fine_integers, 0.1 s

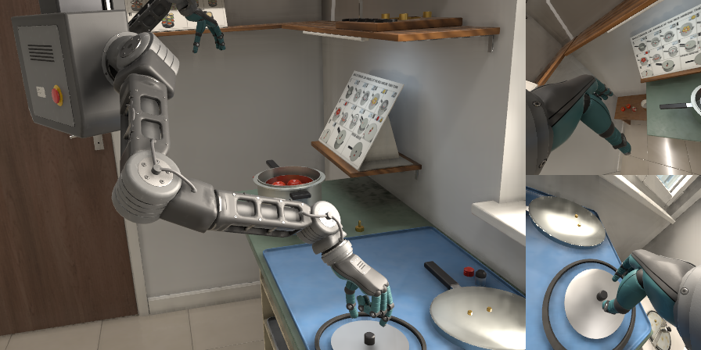R 229 -677 73, 0 0 -100, 25 -97 0, 29, tips 15 16 124, 15 77 125, 7 44 74, -10 40 66. L 579 264 562, 0 0 -100, -100 0 0, 96, tips 15 12 123, 21 -106 124, 4 -106 125, -13 -107 122. Base. Camera -531 -1239 687, 63 71 -31, 74 -67 -6
22941,-67669,7350,31132,3979,43,2931,1476,1618,12415,1505,7723,12514,657,4375,7435,-995,4029,6646,57907,26381,56242,22215,-22212,-2,9600,1503,1196,12310,2111,-10564,12424,398,-10618,12530,-1256,-10691,12154,0,0,0

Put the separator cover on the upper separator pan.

22970,-67765,5050,31129,3985,38,1509,1476,2818,12415,1505,6623,12514,658,4376,7445,-994,4029,6656,57903,26377,56231,22215,-22212,0,9600,1502,1195,12310,2112,-10563,12425,398,-10617,12531,-1257,-10690,12154,-16,10,-1
